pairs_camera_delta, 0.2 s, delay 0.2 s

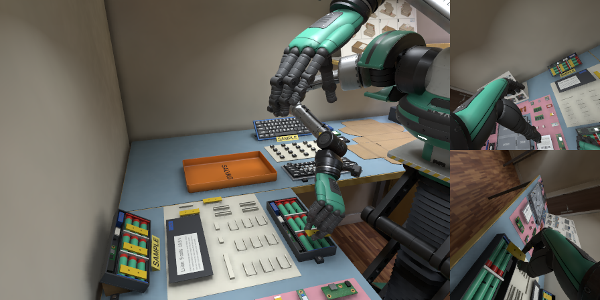R 211 195 688, -50 83 24, 22 39 -89, 7, tips 15 32 125, 15 62 126, 6 44 67, -10 41 59, -21 41 54. L 130 -80 466, 3 91 41, 90 -20 39, 96, tips 15 12 123, 21 -106 124, 4 -106 125, -13 -107 122, -28 -104 102. Base. Camera 531, -3 -91 -41

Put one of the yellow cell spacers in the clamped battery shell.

R: position x=+5 y=+18 z=+6 grip=-7 thumb thumb_x=+2 thumb_y=+7 thumb_z=-2 index index_x=+1 index_y=-7 index_z=-2 middle middle_x=+0 middle_y=+0 middle_z=+0 ring ring_x=+0 ring_y=+0 ring_z=+0 little little_x=+0 little_y=+0 little_z=+0 | L: position x=+0 y=+0 z=+0 | base forward=+0 left=+0 turn_left=+0.0
